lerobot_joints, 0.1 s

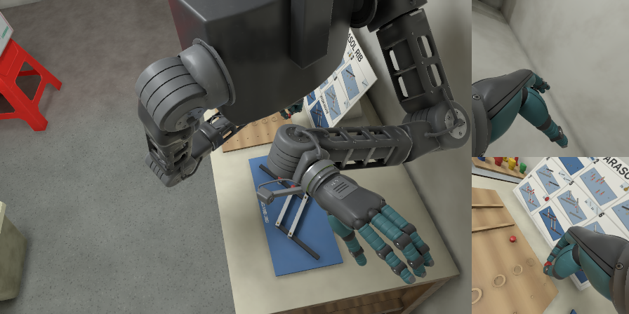R joints -19 11 -98 98 -23 -52 4, -154 167 55, 0 0 -100, -9 100 0, 1, tips 15 37 124, 15 62 125, 6 44 68, -10 40 60. L joints 53 -6 -80 111 -43 -104 65, 446 -154 505, 84 0 -55, -55 0 -84, 96, tips 15 12 123, 21 -106 124, 4 -106 125, -13 -107 122. Torso joints 535. Base. Camera 507 -376 1048, -52 25 -82, 56 82 -11
{"right_j1.pos": -18.9, "right_j2.pos": 11.2, "right_j3.pos": -97.6, "right_j4.pos": 97.9, "right_j5.pos": -22.8, "right_j6.pos": -52.5, "right_j7.pos": 4.2, "right_grip.pos": 1, "right_thumb_x.pos": 14.9, "right_thumb_y.pos": 37.0, "right_thumb_z.pos": 124.3, "right_index_x.pos": 15.4, "right_index_y.pos": 61.6, "right_index_z.pos": 125.3, "right_middle_x.pos": 6.3, "right_middle_y.pos": 44.1, "right_middle_z.pos": 68.5, "right_ring_x.pos": -10.0, "right_ring_y.pos": 40.5, "right_ring_z.pos": 60.3, "left_j1.pos": 52.9, "left_j2.pos": -6.0, "left_j3.pos": -80.4, "left_j4.pos": 111.1, "left_j5.pos": -42.6, "left_j6.pos": -103.7, "left_j7.pos": 64.7, "left_grip.pos": 100, "left_thumb_x.pos": 15.0, "left_thumb_y.pos": 12.0, "left_thumb_z.pos": 123.1, "left_index_x.pos": 21.1, "left_index_y.pos": -105.7, "left_index_z.pos": 124.2, "left_middle_x.pos": 4.0, "left_middle_y.pos": -106.2, "left_middle_z.pos": 125.3, "left_ring_x.pos": -12.6, "left_ring_y.pos": -106.9, "left_ring_z.pos": 121.5, "t1.pos": 535.4, "forward.pos": 0.0, "left.pos": 0.0, "turn_left.pos": 0.0}

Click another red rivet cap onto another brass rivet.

{"right_j1.pos": -19.0, "right_j2.pos": 11.3, "right_j3.pos": -97.7, "right_j4.pos": 98.4, "right_j5.pos": -22.9, "right_j6.pos": -52.9, "right_j7.pos": 4.1, "right_grip.pos": 0, "right_thumb_x.pos": 15.6, "right_thumb_y.pos": 42.2, "right_thumb_z.pos": 122.8, "right_index_x.pos": 16.4, "right_index_y.pos": 56.0, "right_index_z.pos": 123.5, "right_middle_x.pos": 6.3, "right_middle_y.pos": 44.1, "right_middle_z.pos": 66.1, "right_ring_x.pos": -10.0, "right_ring_y.pos": 41.5, "right_ring_z.pos": 58.5, "left_j1.pos": 52.9, "left_j2.pos": -6.0, "left_j3.pos": -80.4, "left_j4.pos": 111.1, "left_j5.pos": -42.6, "left_j6.pos": -103.7, "left_j7.pos": 64.7, "left_grip.pos": 100, "left_thumb_x.pos": 15.0, "left_thumb_y.pos": 12.0, "left_thumb_z.pos": 123.1, "left_index_x.pos": 21.1, "left_index_y.pos": -105.7, "left_index_z.pos": 124.2, "left_middle_x.pos": 4.0, "left_middle_y.pos": -106.2, "left_middle_z.pos": 125.3, "left_ring_x.pos": -12.6, "left_ring_y.pos": -106.9, "left_ring_z.pos": 121.5, "t1.pos": 535.4, "forward.pos": 0.0, "left.pos": 0.0, "turn_left.pos": 0.0}
